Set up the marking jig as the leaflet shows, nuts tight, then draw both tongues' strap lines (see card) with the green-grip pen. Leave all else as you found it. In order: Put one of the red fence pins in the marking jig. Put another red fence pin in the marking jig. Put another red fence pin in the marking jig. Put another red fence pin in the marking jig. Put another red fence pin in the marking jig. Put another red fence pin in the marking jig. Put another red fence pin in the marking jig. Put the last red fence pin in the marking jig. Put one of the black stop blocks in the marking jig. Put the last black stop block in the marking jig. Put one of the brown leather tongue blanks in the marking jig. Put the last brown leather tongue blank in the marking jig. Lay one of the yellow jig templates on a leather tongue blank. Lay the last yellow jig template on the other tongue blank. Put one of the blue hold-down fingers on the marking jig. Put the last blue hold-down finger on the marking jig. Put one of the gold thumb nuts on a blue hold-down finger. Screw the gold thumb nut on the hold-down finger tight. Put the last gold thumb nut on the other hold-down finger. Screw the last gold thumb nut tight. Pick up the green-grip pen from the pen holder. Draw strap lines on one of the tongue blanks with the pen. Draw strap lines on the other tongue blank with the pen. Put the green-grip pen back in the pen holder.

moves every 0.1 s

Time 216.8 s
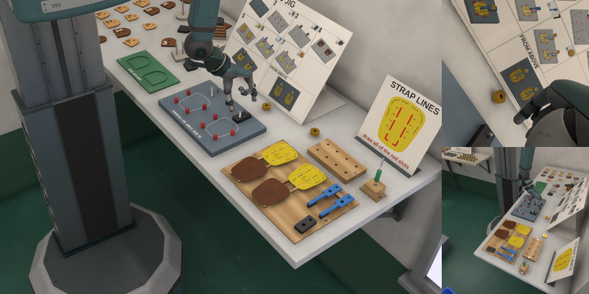C542 R519732551520594473581500558042t515508624i515586625m506544574e491593546

R500500499 B522500500
B531500500
B540500500
B547500500
B554500500
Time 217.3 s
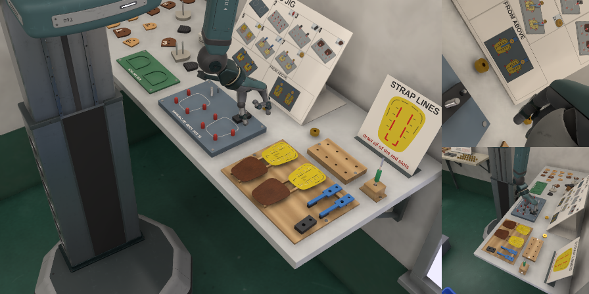C542 R529732534520594473581500558042t515508624i515586625m506544574e500593531

B560500499
B564500499
B568500499
B570500499
B571500499
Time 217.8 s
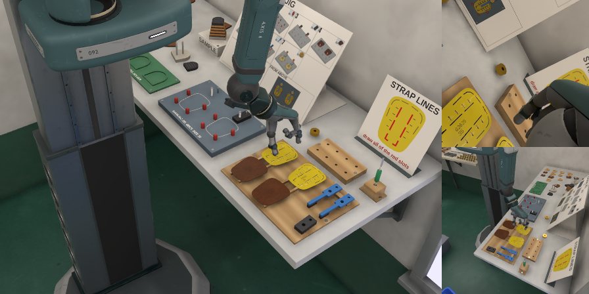C542 R548732503520594473581500558042t515508624i515586625m506544574e518593501

B571500499
B569500499
B566500499
B563500500
B557500500
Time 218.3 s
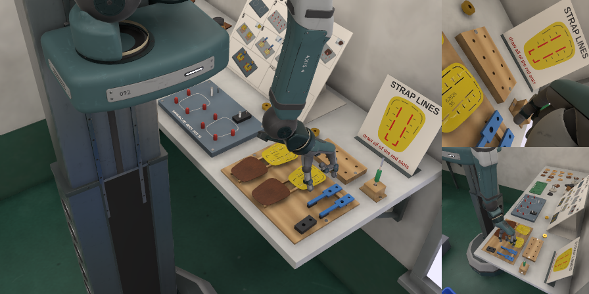C542 R564732475520594473582500558042t515508624i515586625m506544574e537593470

B551500499
B544500499
B536500500
B527500500
B518500500
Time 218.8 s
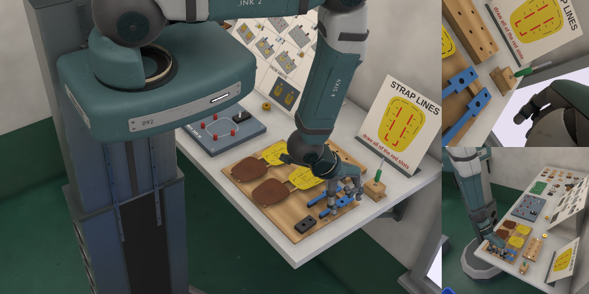C542 R576732456519594473582500558042t515508624i515586625m506544574e548593451

B509500500
hold
hold
hold
hold
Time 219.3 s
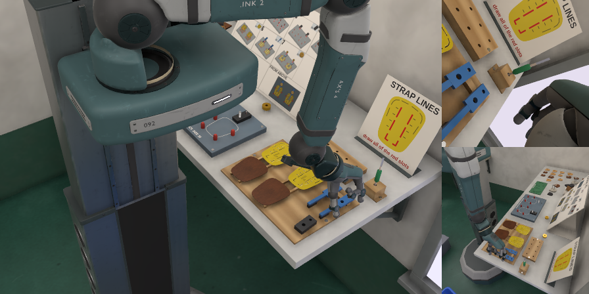C542 R577732454520594473582500558042t515508624i515586625m506544574e549593449

R491501499500499500500
R479501500
R465502501499497500500
R456503501499496499500
R454506500499495499500
